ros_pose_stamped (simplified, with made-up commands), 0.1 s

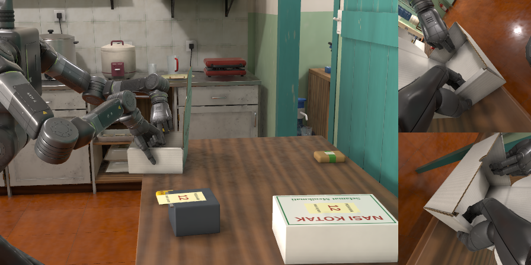R 465 -109 42, 41 -35 -84, 26 93 -26, 5, tips 16 37 123, 23 57 122, 10 58 124, -10 43 56, -22 41 51. L 488 117 48, 18 -3 -98, 11 99 -1, 7, tips 14 -36 124, 23 -59 124, 6 -57 125, -10 -43 55, -22 -42 51. Base. Camera 504 -1779 543, 6 97 -24, 100 -7 -1
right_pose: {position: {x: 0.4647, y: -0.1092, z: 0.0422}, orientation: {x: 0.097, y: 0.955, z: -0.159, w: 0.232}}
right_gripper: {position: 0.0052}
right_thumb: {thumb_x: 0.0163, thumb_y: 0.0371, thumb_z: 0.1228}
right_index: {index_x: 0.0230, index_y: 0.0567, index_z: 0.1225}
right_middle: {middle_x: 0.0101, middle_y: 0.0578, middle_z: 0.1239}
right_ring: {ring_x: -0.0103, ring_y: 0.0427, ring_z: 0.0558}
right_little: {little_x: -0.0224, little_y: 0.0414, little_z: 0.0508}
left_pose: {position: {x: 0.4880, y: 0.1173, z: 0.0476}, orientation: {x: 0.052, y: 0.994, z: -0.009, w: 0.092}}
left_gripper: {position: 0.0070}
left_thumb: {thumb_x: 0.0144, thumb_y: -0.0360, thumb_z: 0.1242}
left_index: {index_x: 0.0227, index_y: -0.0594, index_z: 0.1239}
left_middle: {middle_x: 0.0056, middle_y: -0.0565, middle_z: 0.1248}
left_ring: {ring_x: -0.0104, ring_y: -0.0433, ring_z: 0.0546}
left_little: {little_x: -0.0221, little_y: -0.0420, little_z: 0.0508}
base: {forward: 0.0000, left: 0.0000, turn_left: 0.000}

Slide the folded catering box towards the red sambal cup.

right_pose: {position: {x: 0.4622, y: -0.1099, z: 0.0433}, orientation: {x: 0.083, y: 0.967, z: -0.121, w: 0.209}}
right_gripper: {position: 0.0000}
right_thumb: {thumb_x: 0.0198, thumb_y: 0.0626, thumb_z: 0.1113}
right_index: {index_x: 0.0220, index_y: 0.0547, index_z: 0.1215}
right_middle: {middle_x: 0.0051, middle_y: 0.0443, middle_z: 0.1174}
right_ring: {ring_x: -0.0107, ring_y: 0.0432, ring_z: 0.0563}
right_little: {little_x: -0.0221, little_y: 0.0414, little_z: 0.0507}
left_pose: {position: {x: 0.4871, y: 0.1179, z: 0.0410}, orientation: {x: 0.051, y: 0.995, z: -0.005, w: 0.087}}
left_gripper: {position: 0.0000}
left_thumb: {thumb_x: 0.0144, thumb_y: -0.0437, thumb_z: 0.1220}
left_middle: {middle_x: 0.0056, middle_y: -0.0533, middle_z: 0.1238}
left_ring: {ring_x: -0.0107, ring_y: -0.0432, ring_z: 0.0560}
left_little: {little_x: -0.0221, little_y: -0.0419, little_z: 0.0502}
base: {forward: 0.0002, left: -0.0001, turn_left: 0.000}
